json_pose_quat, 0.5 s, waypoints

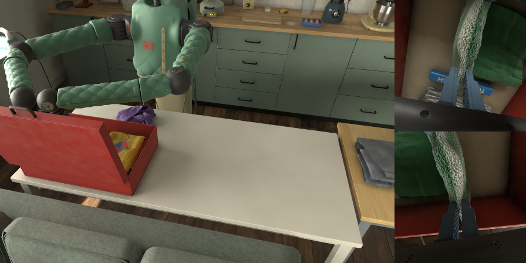R 883 -285 915, 0 0 -100, 100 9 0, 7. L 874 -178 916, 0 0 -100, -100 -9 0, 10. Base. Camera 1665 561 1739, -76 -16 -64, -21 98 1
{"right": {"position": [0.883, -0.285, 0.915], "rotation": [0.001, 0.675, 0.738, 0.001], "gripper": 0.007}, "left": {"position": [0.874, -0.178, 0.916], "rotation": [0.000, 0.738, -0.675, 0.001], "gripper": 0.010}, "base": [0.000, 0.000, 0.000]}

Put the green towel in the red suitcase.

{"right": {"position": [0.893, -0.283, 0.905], "rotation": [0.001, 0.674, 0.738, 0.000], "gripper": 0.004}, "left": {"position": [0.882, -0.177, 0.907], "rotation": [0.001, 0.738, -0.674, 0.000], "gripper": 0.006}}
